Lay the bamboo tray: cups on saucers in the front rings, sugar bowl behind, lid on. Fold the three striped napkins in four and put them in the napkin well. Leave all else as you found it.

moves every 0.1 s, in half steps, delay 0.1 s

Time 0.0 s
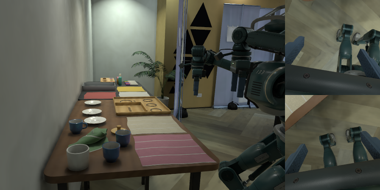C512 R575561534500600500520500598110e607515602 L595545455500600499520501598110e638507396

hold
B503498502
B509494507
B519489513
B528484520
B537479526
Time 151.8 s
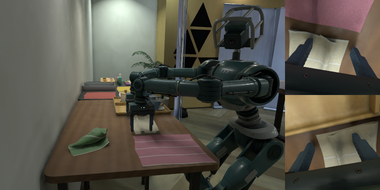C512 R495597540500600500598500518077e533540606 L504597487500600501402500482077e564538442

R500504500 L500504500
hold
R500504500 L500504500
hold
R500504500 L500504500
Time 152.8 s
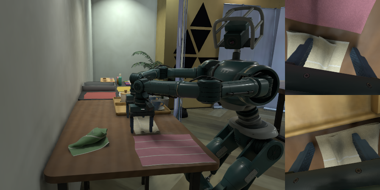C512 R495599540500600500598500518077e533541606 L504599487500600501402500482077e564539442

L500502500
R500500500 L500500500
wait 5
R500498500 L501496498
R498496499 L498494499497500501500
R497496498 L496496500
R492498498 L491500499
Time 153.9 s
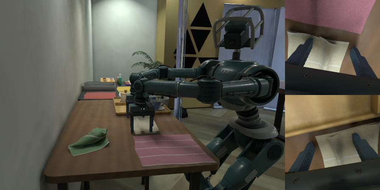C512 R495598540500600500598500518077e533541606 L504598487500600500402500482077e564539442

R488498497 L488500497
R488500497 L489500498
R489500498 L489500498
R489500498 L489500498
R488500497 L489500498
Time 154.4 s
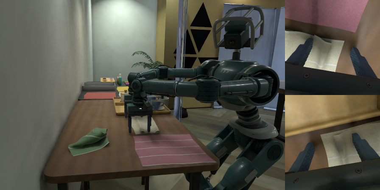C512 R492598540500600500598500518077e533541604 L501598486500600499402500482077e563539444

R488500497 L488500497
R489500498 L488500497
R488500500 L488500497
R489500498 L489500498
R488500497 L489500498
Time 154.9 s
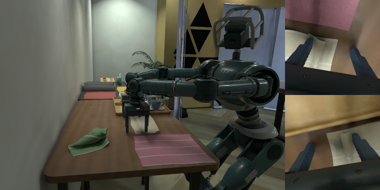C512 R489598539500600500598500518077e533541601 L498598486500600499402500482077e561539446

R488500497 L489500498
R489500498 L489500498
L494500499
hold
R500500500
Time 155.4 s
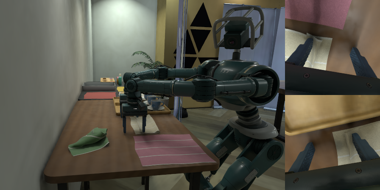C512 R486598539500600500598500518077e533541599 L495598485500600499402500482077e560539448

hold
L498500499
R496500500503500499500 L496500500502498501500
R489500498 L491500499
R488500497 L489502498
R489502498 L489500498
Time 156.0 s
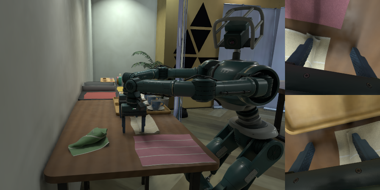C512 R485598538500600501598500518077e533541597 L494598485499600500402499481077e560539449

R489500498 L488500497
R488500497 L488500497
R488500497 L489500498
R489500498 L489500498
R489500498 L488500497
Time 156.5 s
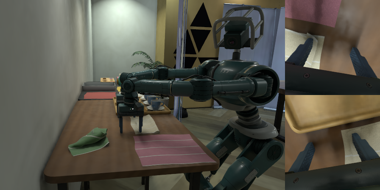C512 R482598538500600501598500518077e532541594 L491598485499600500402500481077e559540452

R489500498 L488500497
R489500498 L489500498
R488500497 L489500498
R488500497 L489500498
R489500498 L489500498
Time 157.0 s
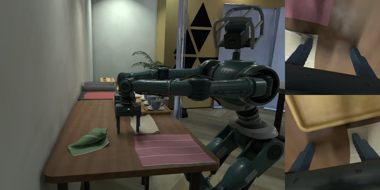C512 R479598537500600501598500518077e532541591 L488598484499600500402500481077e558540455

R489500498 L489500498
R488500497 L488500497
R488502497 L488500497
R489500498 L489500498
R489498498 L489498498
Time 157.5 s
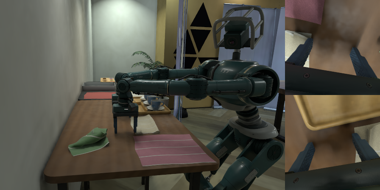C512 R476598537500600501598500518077e533541586 L485598483500600500402500481077e556540459

R488492497 L488494497
R488486497 L488486497
R492480498498500499500 L491478499
R499470502 L499470502
R508462502 L508462502
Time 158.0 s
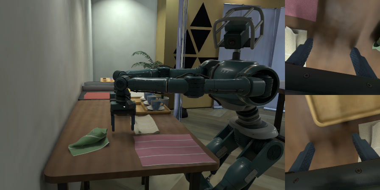C512 R473595536500600500598500518077e533540582 L482594483500600500402500481077e555539464

R520456502 L520456502501500498500
R527458505 L526458504
R519474504 L520474502
L509490501
L500500500500500500500
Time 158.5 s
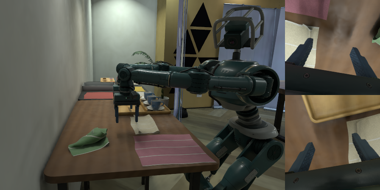C512 R478585537500600500598500518077e533535588 L487585484500600500402500481077e557534458

hold
R504500500500500500469 L503500502500500500469
R520502502 L517502503
R535504507 L535506504
R552508510 L551508507
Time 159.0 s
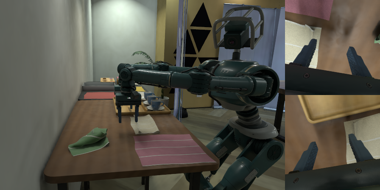C512 R482586538500600500598500518055e533535593 L490586484500600500402500481054e559534453

R566508511 L564508510
R573510513 L570510511500502500500
R575510514500500500500 L572510512
R572512512 L570512511498500499500
R566512511 L564514510
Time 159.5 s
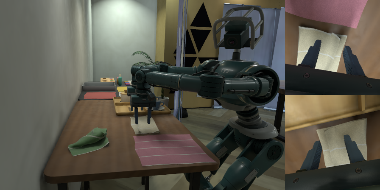C512 R499588541499600500598501518046e534536607 L507588487499600500402499482046e565535441

R552512510 L550514509
R537514508 L535514507
R523516504 L523516504
R513518501 L513518501
R509520501 L509520501
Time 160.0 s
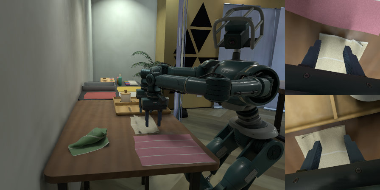C512 R509592543500600500598500518046e535538614 L517592489499600500402499482046e569536434

R506520501 L506520501
R506520501 L506522501
R504520500 L504520500
R503516502 L502516501
R502512501 L502510501
